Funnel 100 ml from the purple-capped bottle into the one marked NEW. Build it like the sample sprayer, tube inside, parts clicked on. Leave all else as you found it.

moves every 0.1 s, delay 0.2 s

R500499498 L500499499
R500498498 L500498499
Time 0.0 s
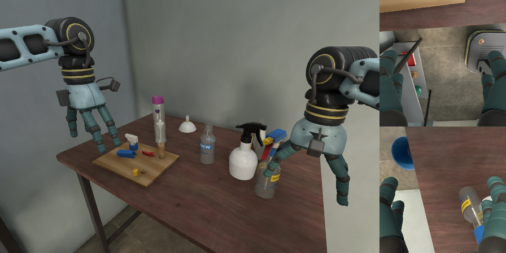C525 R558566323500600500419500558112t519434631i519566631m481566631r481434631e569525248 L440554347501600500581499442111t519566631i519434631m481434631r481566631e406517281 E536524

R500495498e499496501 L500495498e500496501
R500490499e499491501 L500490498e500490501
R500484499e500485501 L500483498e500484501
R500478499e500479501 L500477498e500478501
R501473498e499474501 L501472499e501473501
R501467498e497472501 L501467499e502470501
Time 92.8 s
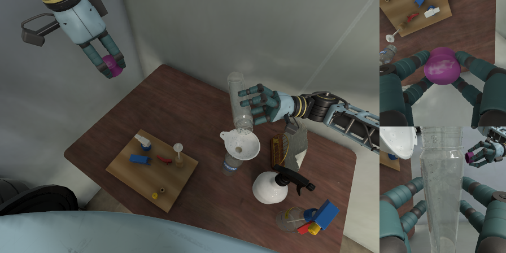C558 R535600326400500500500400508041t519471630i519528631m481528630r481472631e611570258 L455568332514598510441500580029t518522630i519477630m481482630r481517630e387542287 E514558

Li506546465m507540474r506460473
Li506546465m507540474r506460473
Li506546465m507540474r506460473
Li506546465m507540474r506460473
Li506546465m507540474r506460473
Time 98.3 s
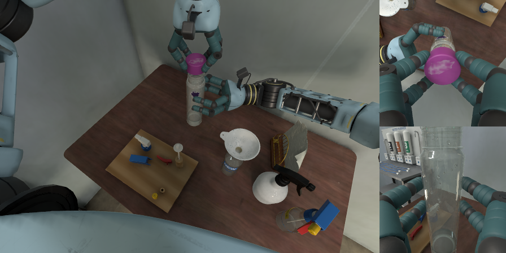C558 R503597334400496494494501600041t519471630i519528631m481529630r481472631e593566277 L503568334502600498402502519029t518522630i519477630m481482630r481517630e430527312 E514558

Li505546465m506540474r506460473
L500500499i505546465m506540474r506460473
L500500499i505546465m506540474r506460473
Li505546465m506540474r506460473
Li505546465m506540474r506460473
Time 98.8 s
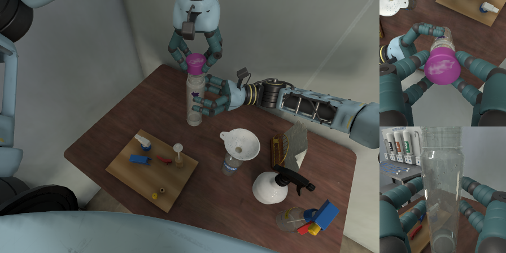C558 R503598334400496494494501600041t519471630i519528631m481529630r481472631e593566277 L503568334502600498402502519029t518522630i519477630m481482630r481517630e430527312 E514558

Li505546465m506540474r506460473
Li505546465m506540474r506460473
Li505546465m506540474r506460473
L500501500i505546465m506540474r506460473
L501504501500500501500i505546465m506540474r506460473
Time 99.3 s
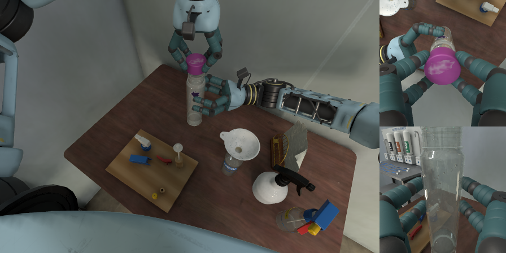C558 R503598334400496494494501600041t519471630i519528631m481529630r481472631e592566277 L503568334502600498402502519029t518522630i519477630m481482630r481517630e430527312 E514558

L502508502i505546465m506540474r506460473
L502510501499500501500i505546465m506540474r506460473
L501511500i505546465m506540474r506460473
L500509499i505546465m506540474r506460473
L499507498i505546465m506540474r506460473
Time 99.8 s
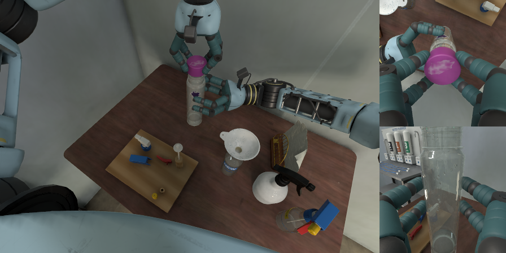C558 R503598334400496494494501600041t519471630i519528631m481529630r481472631e592566277 L503571335501600498402501519029t518522630i519477630m481482630r481517630e430528312 E514558

Li505546465m506540474r506460473
Li505546465m506540474r506460473
L500500499i505546465m506540474r506460473
Li505546465m506540474r506460473
Li505546465m506540474r506460473
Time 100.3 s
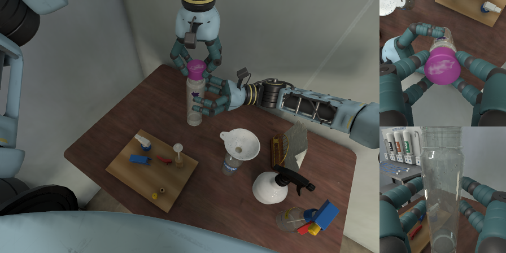C558 R503598334400496494494501600041t519471630i519528631m481529630r481472631e593566277 L503573334501600497402501519029t518522630i519477630m481482630r481517630e430529312 E514558

Li505546465m506540474r506460473
L500502499i505546465m506540474r506460473
L500504498i505546465m506540474r506460473
L500508498i505546465m506540474r506460473
L500509498i505546465m506540474r506460473
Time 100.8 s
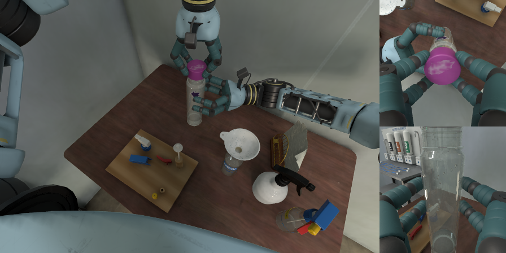C558 R503598334400496494494501600041t519471630i519528631m481529630r481472631e592566277 L503573335501600497402501519029t518522630i519477630m481482630r481517630e430529312 E514558

L500508499i505546465m506540474r506460473
L500505499500501500500i505546465m506540474r506460473
L500502499501512500500i505546465m506540474r506460473
L500500498501526500500i505546465m506540474r506460473
L501500498501544500500i505546465m506540474r506460473
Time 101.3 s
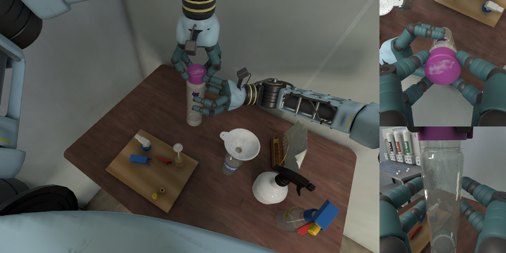C558 R503598334400496494494501600041t519471630i519528631m481528630r481472631e592566277 L503576335501600497402501519029t518522630i519477630m481482630r481517630e430530313 E514558

L501500498500558500500i505546465m506540474r506460473
L502500498500567500500i505546465m506540474r506460473
L502500498500570500500i505546465m506540474r506460473
L501500497501572500500i505546465m506540474r506460473
L501500497501572499500i505546465m506540474r506460473
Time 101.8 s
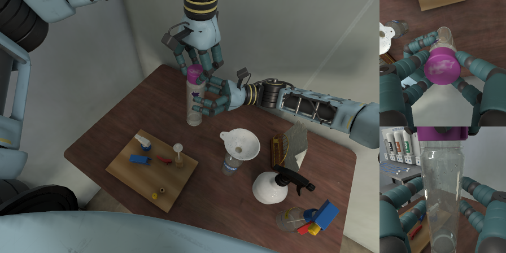C558 R503598334400496494494501600041t519471630i519528631m481529630r481472631e592566277 L504576334499600498435501576029t518522630i519477630m481482630r481517630e431532313 E514558

L500500496501573499500i505546465m506540474r506460473
L500500497501573499500i505546465m506540474r506460473
L500500497501573500500i505546465m506540474r506460473
L499500497501573500500i505546465m506540474r506460473e500505501
L499500497501573500500i505546465m506540474r506460473
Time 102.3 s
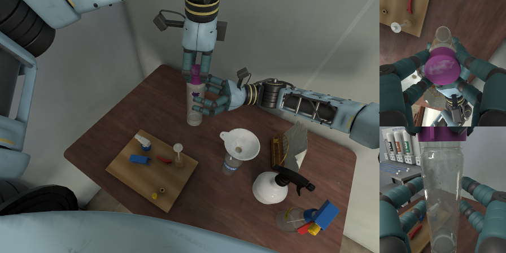C558 R504598334400496494494500600041t519471630i519528631m481529630r481472631e593566277 L504577334499600499528501596029t518522630i519477630m481482630r481517630e432535314 E514558

L498500497501572499500i505546465m506540474r506460473
L498500497501572499500i505546465m506540474r506460473
L498500498501572499500i505546465m506540474r506460473
L498501499501573499500i505546465m506540474r506460473
L498500499500573499500i505546465m506540474r506460473
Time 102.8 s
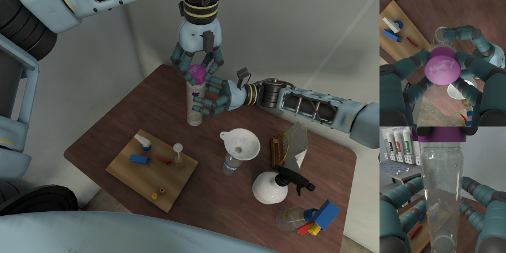C558 R504597334400496494494500600041t519471630i519528631m481529630r481472631e593566277 L504577333499600501596500528029t518522630i519477630m481482630r481517630e431537315 E514558

L498500499500573499500i505546465m506540474r506460473e497504500
L498500499500573499500i505546465m506540474r506460473
L498500500501573499500i505546465m506540474r506460473
L499500500500573499500i505546465m506540474r506460473
L499500500500573499500i505546465m506540474r506460473
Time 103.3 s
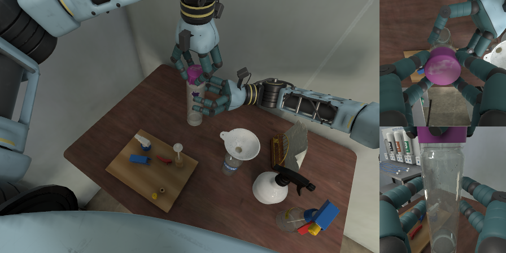C558 R504597334400496494494501600041t519471630i519528631m481528630r481472631e593566277 L503577333501600501576500435029t518522630i519477630m481482630r481517630e430539315 E514558

L499501500500573499500i505546465m506540474r506460473
L499501501500573499500i505546465m506540474r506460473
L500500501500572499500i505546465m506540474r506460473e503502501
L500500501500572500500i505546465m506540474r506460473e503494500
L501500500500572500500i505546465m506540474r506460473
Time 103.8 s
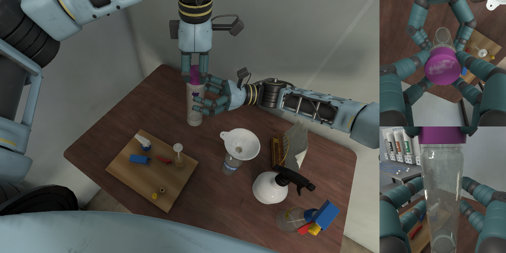C558 R503597334400496494494501600041t519471630i519528631m481528630r481472631e593566277 L502577334502600500486500401029t518522630i519477630m481482630r481517630e429541315 E514558

L501500500500565499500i505546465m506540474r506460473
L501501500500555499500i505546465m506540474r506460473
L500501499500537500500i505546465m506540474r506460473
L500500499500520500500i505546465m506540474r506460473
Li505546465m506540474r506460473
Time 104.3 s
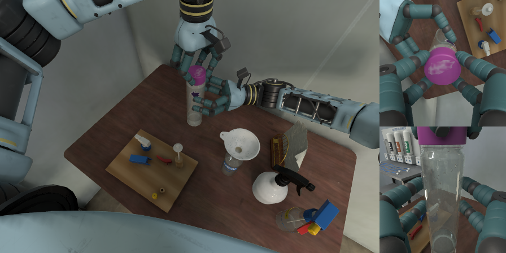C558 R503598334400496494494501600041t519471630i519528631m481528630r481472631e592566277 L503577334502600498414501449029t518522630i519477630m481482630r481517630e430541315 E514558

Li505546465m506540474r506460473
Li505546465m506540474r506460473
Li505546466m506540474r506460473
Li505546466m506540474r506460473
L500499499i505546465m506540474r506460473
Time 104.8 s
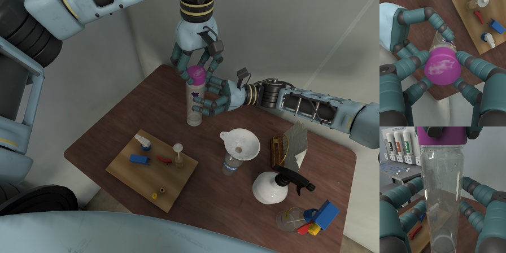C558 R503598334400496494494501600041t519471630i519528631m481528630r481472631e593566277 L503577334501600498409500459029t518522630i519477630m481482630r481517630e430541315 E514558

Lt499482493i502530485m503525488r503475488
Lt500498499i500503499m500502499r500498499
Lt500502500i500498500m500498500r500502500
Lt500503500i500496500m500496500r500503500
Lt500507500i500493500m500490500r500510500
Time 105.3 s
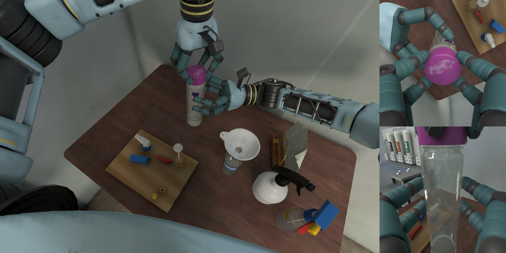C558 R503598334400496494494501600041t519471630i519528631m481528630r481472631e592566277 L503577334501600498409500459032t519524630i519476630m481481630r481519630e430541315 E514558

Lt500508501i500492501m500488501r500512501
Lm500489501
Lt500501501i500499501m500495501r500505501
L500496498m500499500r500501500
L500488498
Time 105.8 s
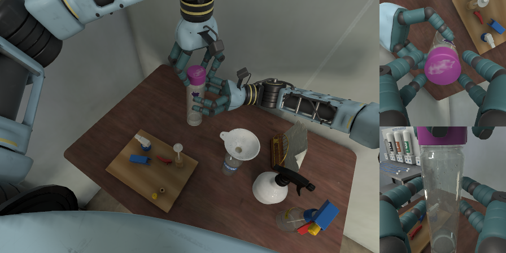C558 R503598334400496494494501600041t519471630i519528631m481529630r481472631e592566277 L503577334501600498409500459049t519533631i519467631m481469631r481531631e430541315 E514558

L500483499500494500500e503490499
L499484499500482500500e503489499
L499489499500467500500e502490499
L499494499500451500500
L500497498500440500500
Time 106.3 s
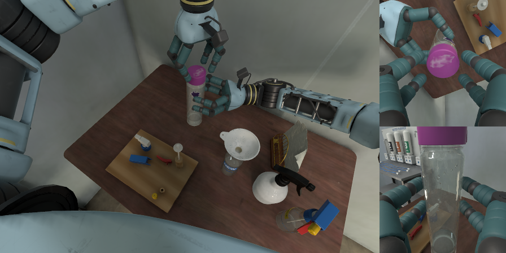C558 R503598334400496494494500600041t519471630i519528631m481529630r481472631e592566277 L503573334502600498413500450046t519531631i519469631m481469631r481531631e431539315 E514558

L500499498500434500500
L500499498500431500500
L500499498500430500500
L499499499499430500500
L499499499499430500500e500492498
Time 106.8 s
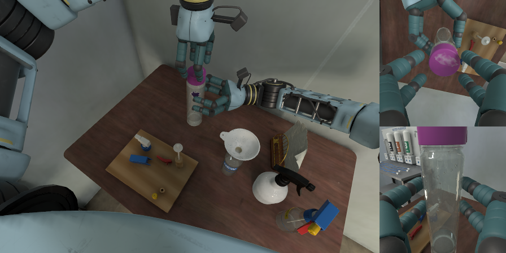C558 R503598334400496494494501600041t519471630i519528631m481529630r481472631e592566277 L503572334502600500478500402046t519531631i519469631m481469631r481531631e430537314 E514558

L500500499499431500500
L500499498500431501500
L500500498500431501500
L500499498500430501500
L500500499500430500500
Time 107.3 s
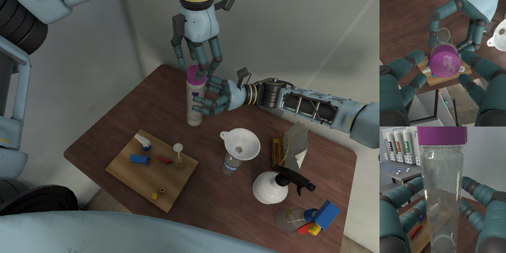C558 R503597334400496494494501600041t519471630i519528631m481529630r481472631e593566277 L503572334502600501567499426046t519531631i519469631m481469631r481531631e430534314 E514558

L500499499500430500500e502491498
L500499499500434500500
L500499498500442500500
L500502498500456500500
L500508499500473500500
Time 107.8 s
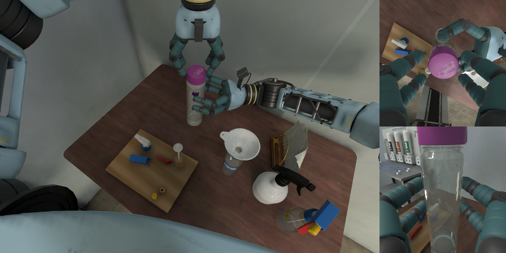C558 R503597334400496494494501600041t519471630i519528631m481529630r481472631e593566277 L503572334500600501599500511046t519531631i519469631m481469631r481531631e430531313 E514558

L500513499
L500515499
L499512499t500495500i500505500m500505500r500495500
L499507498
Lt500495500i500505500m500505500r500495500
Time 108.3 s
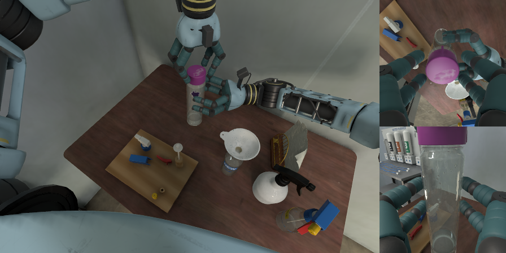C558 R503597334400496494494501600041t519471630i519528631m481529630r481472631e593566277 L503576334500600501591500541046t519531631i519469631m481469631r481531631e430531313 E514558

L500501498t500495500i500505500m500505500r500495500
Lt500495500i500505500m500505500r500495500
Lt500495500i500505500m500505500r500499500
Lt500494500i500505500m500499500
Lt500499500i500505500m500499500
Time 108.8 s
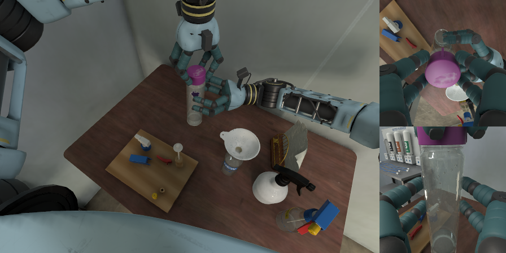C558 R503597334400496494494500600041t519471630i519528631m481529630r481472631e593566277 L503577334500600501591500541030t519523631i519476631m481474631r481526632e429532313 E514558

Lt500499500i500501500m500502500r500498500
Lt500488495i500518493m500521493r500480494
Lt500475488i500535481m500538481r500463482
Lt500470484i500541474m500544474r500456474
L500499499500506500500t500478490i500533483m500536482r500463482
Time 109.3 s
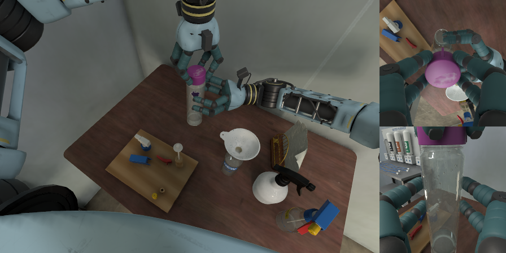C558 R503597334400496494494500600041t519471630i519528631m481529630r481472631e593566277 L503577334500600501591500541022t519519631i519481631m481476631r481524631e429532313 E514558

L500499499500517500500t499480491i500531483r500464482
L501499499501532500500m500536482
L501499499501547500500i500532483
L501499499501557500500t499479490i500534481m500538480r500462480
L502499499501563500500t499476488i500537477m500542476r500458476
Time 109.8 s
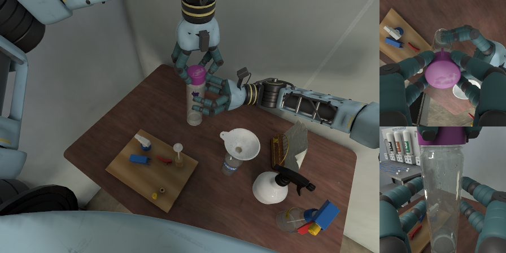C558 R503597334400496494494500600041t519471630i519528631m481529630r481472631e593566277 L503577334500600501598500521018t520517629i519482630m481477630r481523631e430532313 E514558

L502499499501565499500t499473486i500541472m500545471r500455471e500504501
L502499499501566499500t499472485i500542470m500547469r500453469
L501499498501567499500
L501499498501567499500m500546470
L501499497501567499500
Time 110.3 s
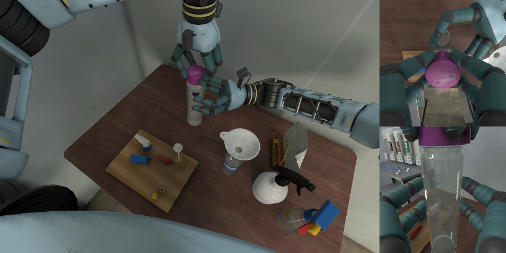C558 R504597334400496494494500600041t519471630i519528631m481529630r481472631e593566277 L504577334501600501580500440017t520516629i519483630m481477630r481523631e430534314 E514558

L501499497500566499500
L501499497500563499500
L501499497500555500500
L501499498501542499500
L500499498501526499500
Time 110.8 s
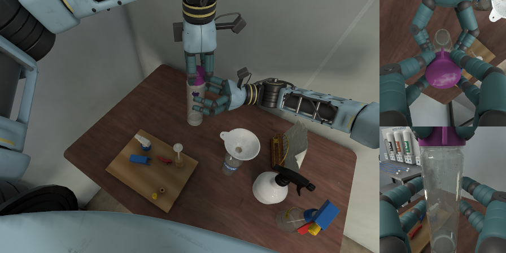C558 R504597334400496494494500600041t519471630i519528631m481528630r481472631e593566277 L504577334502600499503499400016t520516629i519483630m481477630r481523631e430537315 E514558

hold
hold
hold
hold
L501499499500508499500
